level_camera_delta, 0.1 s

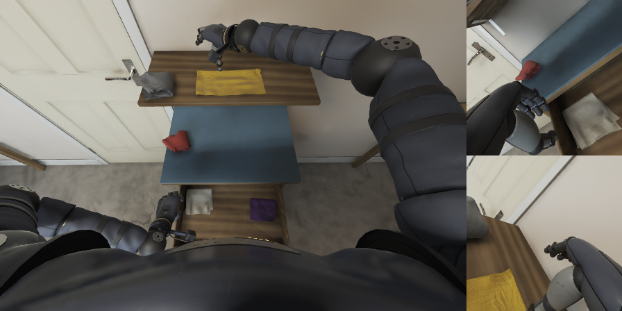R -85 398 620, -24 90 37, -64 -44 64, 96, tips 15 -12 123, 21 104 125, 4 106 126, -13 107 121, -28 105 102. L -214 736 161, 0 98 21, 1 21 -98, 34, tips 15 -22 124, 21 -72 126, 4 -71 125, -13 -72 122, -27 -74 109. Base. Head 0 62. Camera 1600, 0 88 47, 100 0 0

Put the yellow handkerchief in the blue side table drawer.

R529516484487499485500t500500500i500501500m500500500r500499501l500499500 L501500500500500500501t500500500i500499499m500500500r500500500 B500500500
